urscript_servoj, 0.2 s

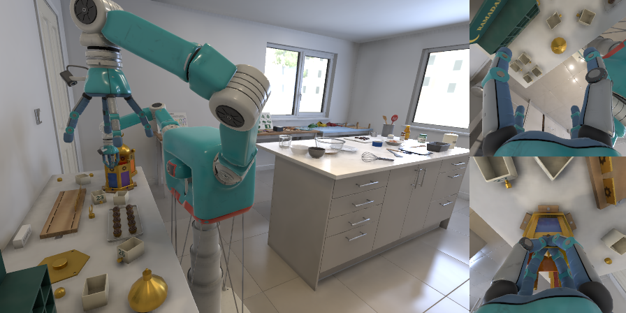R joints 84 117 -97 113 -77 73 -89, 303 -560 150, -1 -1 -100, 15 -99 1, 1, tips 0 -6 123, 7 0 122, 0 8 123, -8 0 123. L joints 137 77 -95 88 -50 113 -47, 378 317 483, 0 0 -100, 0 -100 0, 126, tips 0 73 123, 73 0 123, 0 -73 123, -73 0 123. Torso joints 417. Base. Camera 433 845 577, -54 -80 -27, -83 55 4
servoj([1.4710, 2.0398, -1.6936, 1.9712, -1.3524, 1.2749, -1.5558]) # right
rq_move(254) # right
set_thumb([0.000, -0.006, 0.123]) # right
set_index([0.007, 0.000, 0.122]) # right
set_middle([0.000, 0.008, 0.123]) # right
set_ring([-0.008, 0.000, 0.123]) # right
servoj([2.3996, 1.3394, -1.6592, 1.5364, -0.8777, 1.9793, -0.8193]) # left
rq_move(0) # left
set_thumb([0.000, 0.073, 0.123]) # left
set_index([0.073, 0.000, 0.123]) # left
set_middle([0.000, -0.073, 0.123]) # left
set_ring([-0.073, 0.000, 0.123]) # left
set_torso([0.417])
set_base([0.000, 0.000, 0.0000])

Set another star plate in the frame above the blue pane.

servoj([1.4710, 2.0391, -1.6935, 1.9724, -1.3518, 1.2758, -1.5543]) # right
set_thumb([0.000, -0.006, 0.122]) # right
set_middle([0.000, 0.007, 0.123]) # right
set_ring([-0.007, 0.000, 0.123]) # right
set_base([0.000, 0.000, -0.0004])
